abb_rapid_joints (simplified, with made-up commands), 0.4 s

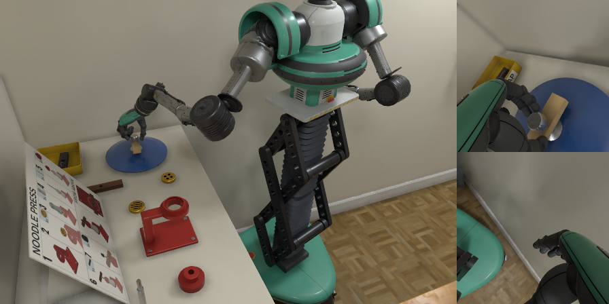R joints -49 2 -2 126 0 -65 0, 134 -198 820, -42 -1 -91, 91 3 -42, 96, tips 15 -12 123, 21 106 124, 4 106 125, -13 107 122, -28 104 102. L joints -41 54 26 112 29 -58 54, 340 519 966, 0 -2 -100, -77 -64 1, 36, tips 15 -21 124, 24 -72 125, 6 -72 125, -10 -40 66, -22 -39 60. Torso joints 432. Base. Camera -757 959 1711, 63 -51 -58, -62 -79 1
T_ROB_R: MoveAbsJ [-48.9,1.5,-1.9,126.1,-0.4,-65.0,0.4], v10, fine, tool0;
T_ROB_R: g_MoveTo 96.0;
T_ROB_R: Set_thumb [14.9,-12.0,123.1];
T_ROB_R: Set_index [21.1,105.7,124.2];
T_ROB_R: Set_middle [3.9,106.3,125.3];
T_ROB_R: Set_ring [-12.5,106.7,121.6];
T_ROB_R: Set_little [-28.2,104.4,102.2];
T_ROB_L: MoveAbsJ [-40.6,54.1,26.1,112.5,29.2,-58.0,54.1], v10, fine, tool0;
T_ROB_L: g_MoveTo 35.7;
T_ROB_L: Set_thumb [15.2,-21.0,123.9];
T_ROB_L: Set_index [23.6,-71.8,125.2];
T_ROB_L: Set_middle [6.3,-71.6,124.9];
T_ROB_L: Set_ring [-9.6,-40.0,65.6];
T_ROB_L: Set_little [-21.7,-38.7,59.6];
Set_torso [431.6];
Set_base [0.0,0.0,0.0];

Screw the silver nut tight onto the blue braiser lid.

T_ROB_R: MoveAbsJ [-49.1,1.5,-1.9,126.2,-0.5,-64.9,0.4], v10, fine, tool0;
T_ROB_L: MoveAbsJ [-18.9,49.0,10.9,110.0,13.5,-89.0,85.3], v300, fine, tool0;
T_ROB_L: g_MoveTo 36.2;
T_ROB_L: Set_thumb [15.3,-21.2,123.8];
T_ROB_L: Set_index [23.6,-71.7,125.2];
T_ROB_L: Set_ring [-9.6,-40.0,65.7];
T_ROB_L: Set_little [-21.6,-38.6,59.6];
